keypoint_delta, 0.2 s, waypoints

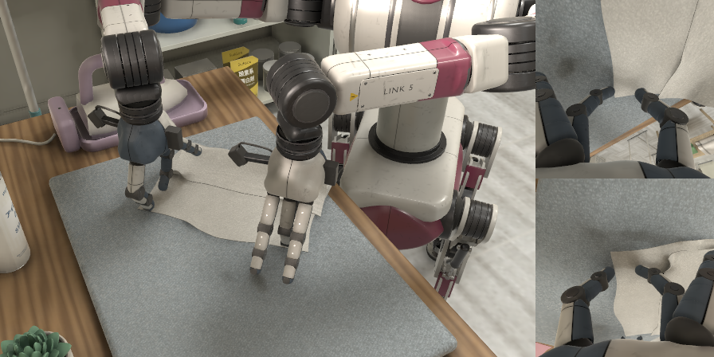R -184 635 724, 0 100 1, 36 0 93, 29, tips 0 -24 145, 23 103 129, 0 23 147, -23 103 129. L 33 634 641, -1 100 1, 35 0 94, 29, tips 0 24 145, 23 -102 130, 0 -22 147, -23 -103 129. Camera 686, -1 65 76, 100 1 0

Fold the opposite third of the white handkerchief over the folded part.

R499511500499499496502499504t500499500i500500500m500501500r500500500 L499512499504499507501501498t500501500i500500500m500499499r500500501
